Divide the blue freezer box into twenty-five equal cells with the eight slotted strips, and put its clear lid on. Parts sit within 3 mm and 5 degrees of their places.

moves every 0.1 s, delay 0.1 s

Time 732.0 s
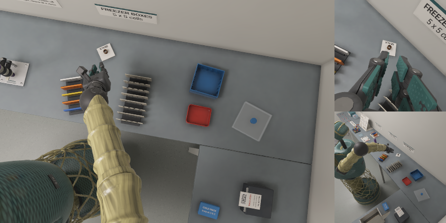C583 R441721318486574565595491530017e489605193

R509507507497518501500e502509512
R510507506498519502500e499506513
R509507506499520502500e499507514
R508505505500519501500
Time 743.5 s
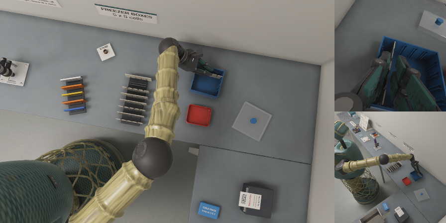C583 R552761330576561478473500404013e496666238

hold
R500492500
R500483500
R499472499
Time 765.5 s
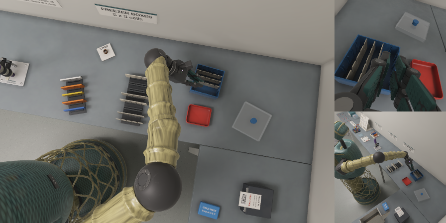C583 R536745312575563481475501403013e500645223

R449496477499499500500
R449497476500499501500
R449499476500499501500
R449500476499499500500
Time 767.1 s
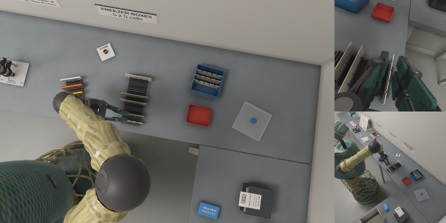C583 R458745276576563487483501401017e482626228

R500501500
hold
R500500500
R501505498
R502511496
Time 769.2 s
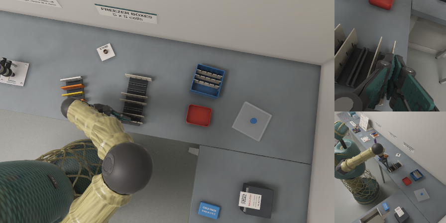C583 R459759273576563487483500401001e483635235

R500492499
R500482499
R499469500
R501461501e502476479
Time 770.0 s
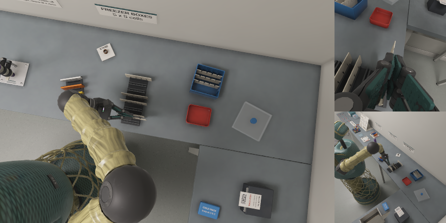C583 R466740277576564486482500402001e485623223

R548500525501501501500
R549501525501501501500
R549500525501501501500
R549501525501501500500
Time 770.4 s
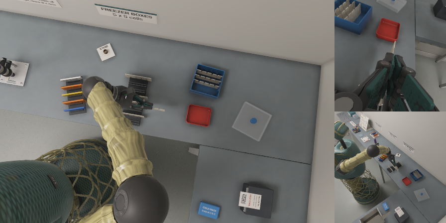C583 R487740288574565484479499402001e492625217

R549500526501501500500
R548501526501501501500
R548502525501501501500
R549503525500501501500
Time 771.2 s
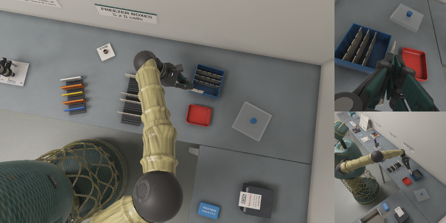C583 R529742310571568480474499404001e500639218

R529505516501500500500
R518504511
R508502505
hold
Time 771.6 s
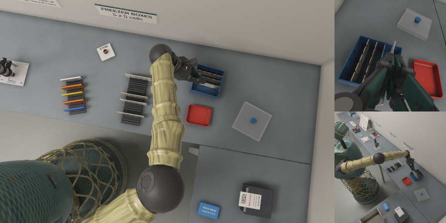C583 R541744315570568480473499404001e502646222

hold
hold
R505502497
R510504494
R512506492
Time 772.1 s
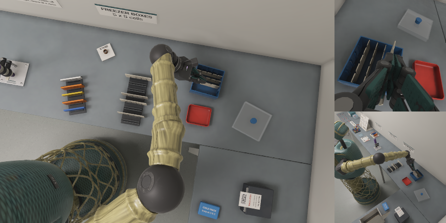C583 R542744315571568480473499404001e502646221

R511507492
R508507495
R504506497
R502505499
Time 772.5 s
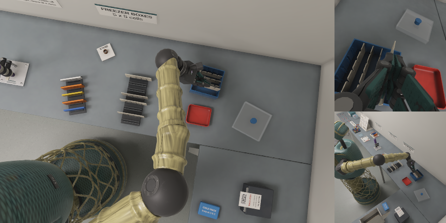C583 R547747312571568480473500404001e504648219

R502503499
R502501499
R502500499
R501500500
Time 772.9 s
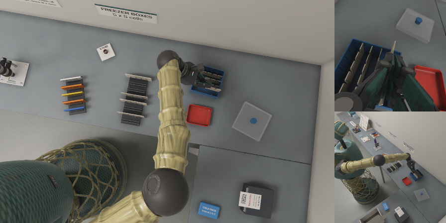C583 R548749312571568480473499404001e505648219

hold
hold
hold
R500501500500500499500
R499502500500500497500
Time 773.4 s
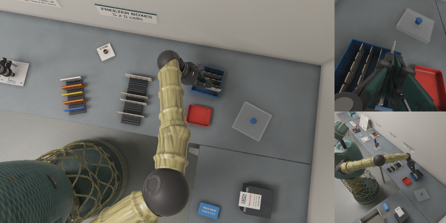C583 R548749312570568480473500404001e505649219

R498504500499500497500
R498504500499500497500
R498505500499500497500
R498506500
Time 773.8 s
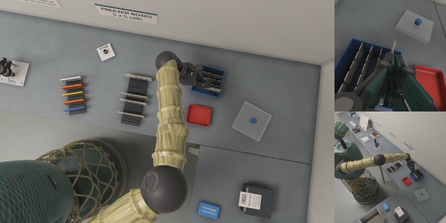C583 R547750312573565480473500404001e504649221

R499509501500500499500
R499511500500500499500
R499514500
R500515500
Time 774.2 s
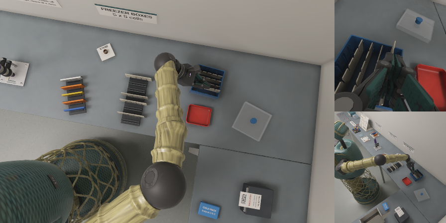C583 R547754312575563479473500404001e503651223

R500514500
R500510500
R500506500
R500503500
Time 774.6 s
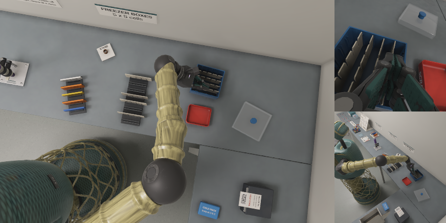C583 R547760312575563479473500404001e504655224

hold
R500501500
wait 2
R500501500500500500510
R500501500500500500507
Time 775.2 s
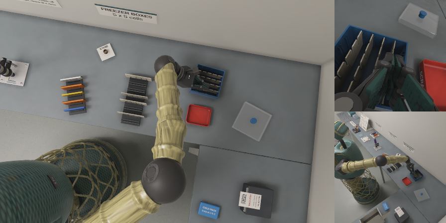C583 R547760312575563479473500404001e504655225

hold
hold
hold
hold
R500492500
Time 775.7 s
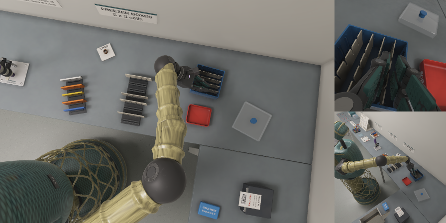C583 R547761312575563479473500404013e504656225

R499482500
R498470500
R494465501
R478472504500499500500
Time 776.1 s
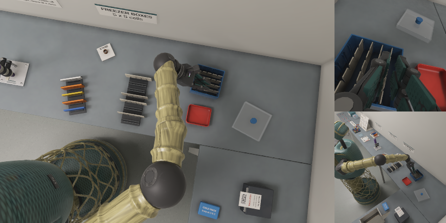C583 R546752312575563479473500404013e503651223

R460483509
R450491511499499499500
R448494512499498499500
R447496511500498500500
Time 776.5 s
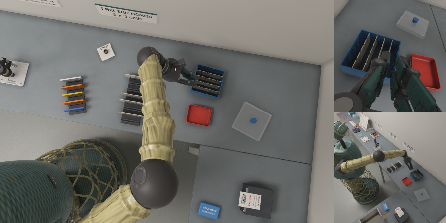C583 R529745316576562481476500403013e498644225

R448496511500498500500
R448498511
R447500512500499500500
R448501511500499500500
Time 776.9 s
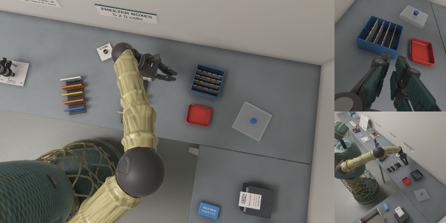C583 R506743320577562483478500402013e490641232

R448502511499498500500
R448502511499498499500
R448503511500498499504
R452503510
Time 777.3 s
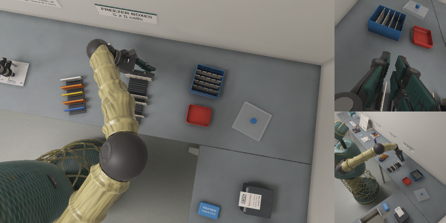C583 R484744325578561485481500402013e480641241

R459503509500499500500
R470502507
R480502504
R491501502
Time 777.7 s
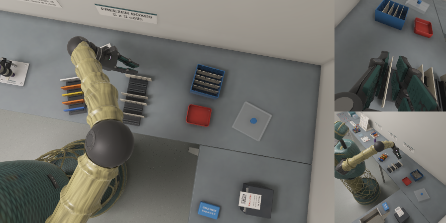C583 R468745328578561486482500402017e471642248

R497500500
hold
hold
R502507497500499500500
R504515494
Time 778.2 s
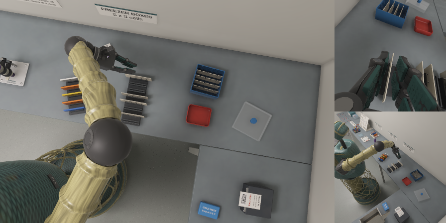C583 R466745329578561486482500402017e469642249

R505521493
R504522494
R502520496
R501516498
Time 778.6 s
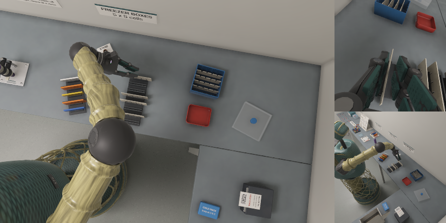C583 R468753326578561487483500401017e471646250

R500510500
hold
hold
R500499500500500500483
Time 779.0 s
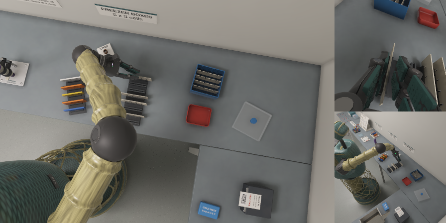C583 R468758326578561487483500401017e471649251

hold
R500500500
hold
hold
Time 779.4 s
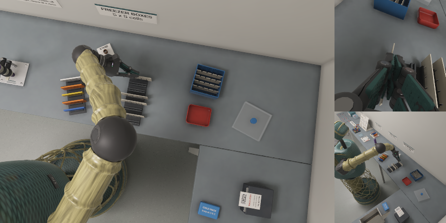C583 R468758326578561487483500401001e471649251

hold
R500492500
R500482500
R500470500
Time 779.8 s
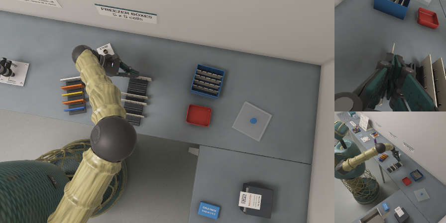C583 R468757326578561487483500401001e471648251

R501463499
R509463498500496500500
R518470496500491500500
R529482493500487501500
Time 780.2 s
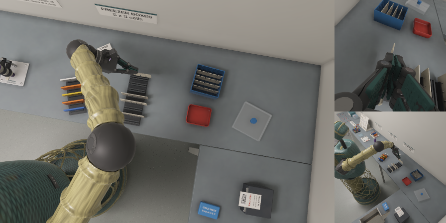C583 R469742325578561489486500401001e473639245

R537494492500484501500
R540500492500482501500
R540501492500481501500
R539500492500481501500
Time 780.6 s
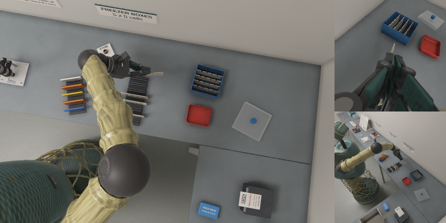C583 R484738322578562507509500400001e483631232

R539500491500482501500
R539500492500482501500
R539500492500481500500
R538500492500481500500
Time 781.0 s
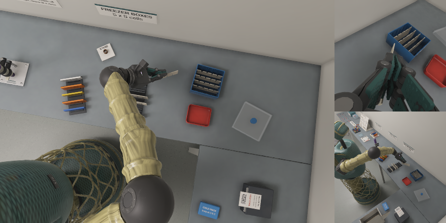C583 R501738319572563527536500407001e496629215

R539500491500482501500
R539500491500482501500
R539500491500481501500
R539501492499481501500
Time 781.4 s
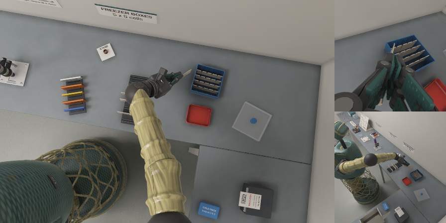C583 R518739315562564546560500420001e508630196

R539501492499482501500
R539502492500482500500
R539503492500482500500
R539504491500482501500
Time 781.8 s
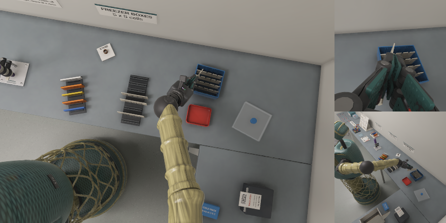C583 R535739312546565560580500440001e516633179

R538504492499482501500
R535504492499483500500
R530503494500485500500
R522502495500489500500
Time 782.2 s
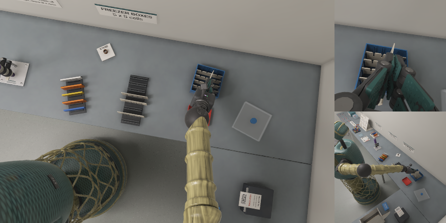C583 R551742308528566570593500463001e517632173

R515501497499493500500
R507500499
hold
hold
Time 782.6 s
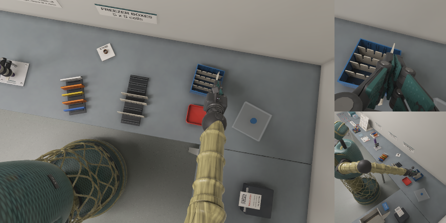C583 R558742307519567572597500474001e513628178

hold
R502503505
R505505511
R507507513
